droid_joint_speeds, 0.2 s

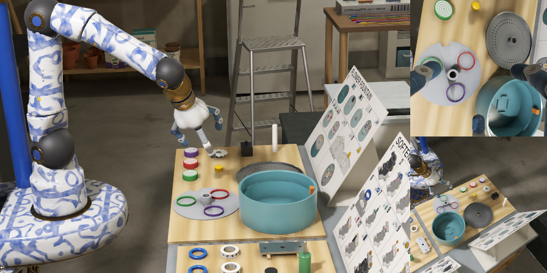R joints 42 -2 25 122 37 53 -17, 452 9 199, 32 39 -86, 91 -38 17, 92, tips 0 -59 147, 45 26 147, -45 26 147. Torso joints 509. Base. Camera 375 -1635 879, 4 93 -38, 100 -7 -5

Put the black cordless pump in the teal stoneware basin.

[-0.48, 0.42, 0.43, -0.42, -0.87, -0.45, 0.61, 0.48, 0.000, 0.025, 0.000, -0.032, -0.014, 0.000, 0.030, -0.014, 0.000, 0.000, 0.000, 0.000, 0.00]
